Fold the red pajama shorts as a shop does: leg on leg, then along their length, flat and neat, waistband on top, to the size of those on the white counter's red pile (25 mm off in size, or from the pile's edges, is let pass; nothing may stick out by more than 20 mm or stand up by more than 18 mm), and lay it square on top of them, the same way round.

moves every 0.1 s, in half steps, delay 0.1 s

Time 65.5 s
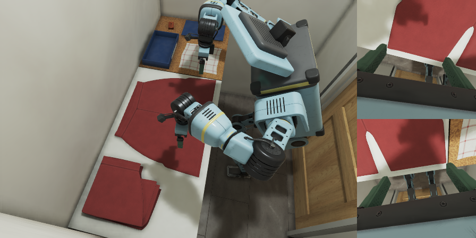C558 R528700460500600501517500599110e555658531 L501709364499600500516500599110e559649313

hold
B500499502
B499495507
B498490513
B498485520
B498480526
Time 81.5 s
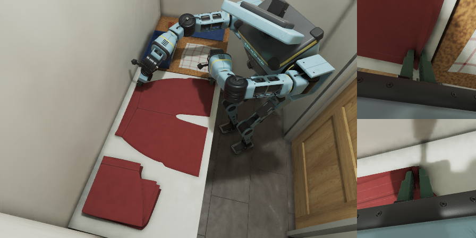C558 R436759479457590509521501598010e510694530 L549760482500600500519500598009e559686408

R500508497501500498497 L499504494500500500497
R498508496
L498504496
R498508499500500500500 L500504497
L500504497
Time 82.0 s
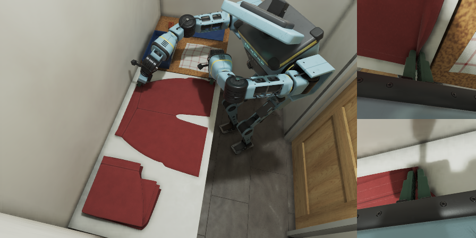C558 R436759478457590509521500598007e510694529 L548760482500600500519500598005e560686408

L500504497500500500508
L500504497501500498490
hold
L500504497498500499500
hold
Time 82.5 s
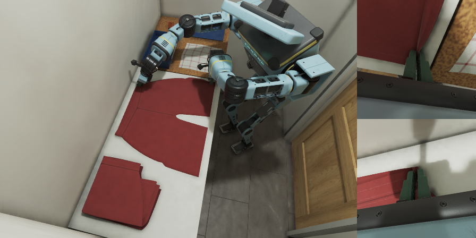C558 R436759478457590509521500598007e510694529 L548760481500600500519500598005e560686407

hold
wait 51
R498502499 L500496497
R500496497497500500500 L499488494
R499490494494500501500 L497482493498500499500
R499486494494500501500 L497478493497500500500
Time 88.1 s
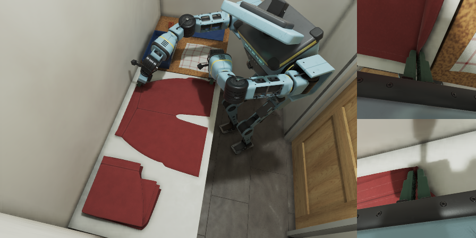C558 R436758477457590507521502598006e509693530 L548758480500600500519500598004e560685407

R499482494494500501490 L497476490
R497482493493500503500 L498474489497500500500
R499482492493500503500 L497472488
R499480492493500503500 L495472486497500500500
R497478490492500501500 L495472484497500500500e505474489
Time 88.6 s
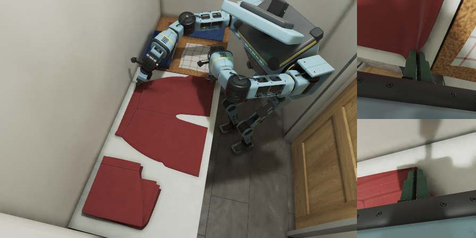C558 R436753475455589502521509597004e509691532 L547751477499600497519503598004e561680404

R497480490492500501500 L496468482497500500500
R498480489492500501500 L495466479497500500500
R498480489492500501500 L495466479
R498480486492500501500 L493466475
R496478485490500503500 L492464470501502498500
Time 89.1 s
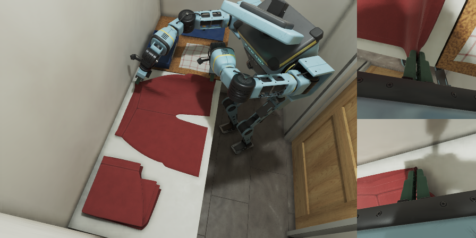C558 R435747472454589495521516596004e509689534 L546741472499600496519504598004e563674400

R497476483490500503500 L491462464
R496478485490500503500 L491462464503500500500
R495480484490500503500 L491460461
R496480482490500503500 L489460457501502498500
R495480479489500505500 L488462455501502498500
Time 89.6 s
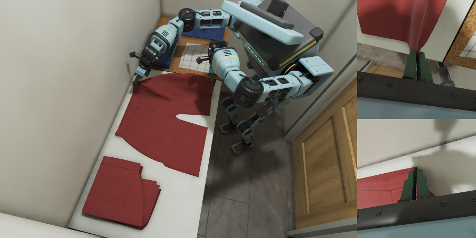C558 R434741467452587487521526594004e509687534 L543730461500600498521502598004e568670389

R495482479489500505500 L488464455503500500500e525480462
R496482482490500503500 L488466455503500500500e527484460
R496482482490500503500 L488470455503502500500e524492463
R494484481490500503500 L490470453506500499500
R495484479493500503500 L488470452508500499500
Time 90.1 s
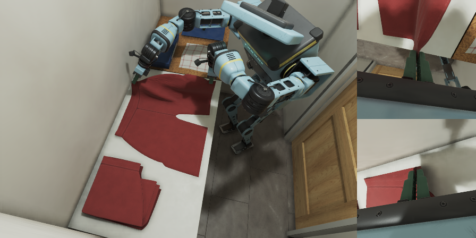C558 R433736462449583479520535592004e509687534 L540721448500600502521498598004e575667378

R498484479493500503500 L488472452510500497500
R498484479493502503500 L488474452511500495500
R494486481493502503500 L488474452511500498500
R494488481493500503500 L488476452511500498500
R495488479493500503500 L488480452510500497500
